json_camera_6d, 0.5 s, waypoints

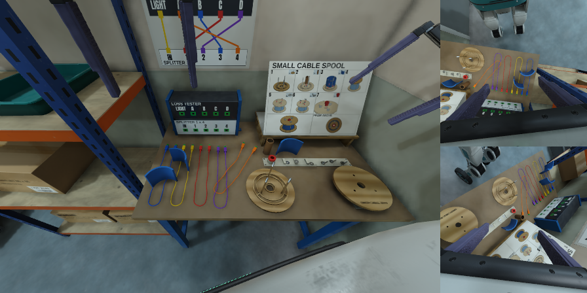R 394 -120 373, -46 47 75, -62 -78 10, 128. L -119 -115 270, 0 70 72, -96 20 -19, 128. Base. Camera 519, 0 -70 -72
{"right": {"position": [0.394, -0.120, 0.373], "rotation": [-0.634, 0.420, -0.649, -0.620, -0.778, 0.103], "gripper": 0.128}, "left": {"position": [-0.119, -0.115, 0.270], "rotation": [0.276, 0.691, -0.668, -0.961, 0.199, -0.191], "gripper": 0.128}, "base": [0.000, 0.000, 0.000]}

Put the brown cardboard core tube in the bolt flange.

{"right": {"position": [0.354, -0.080, 0.473], "rotation": [-0.688, 0.200, -0.698, -0.464, -0.860, 0.212], "gripper": 0.128}, "left": {"position": [-0.119, -0.115, 0.270], "rotation": [0.276, 0.691, -0.668, -0.961, 0.198, -0.192], "gripper": 0.128}, "base": [0.000, 0.000, 0.000]}
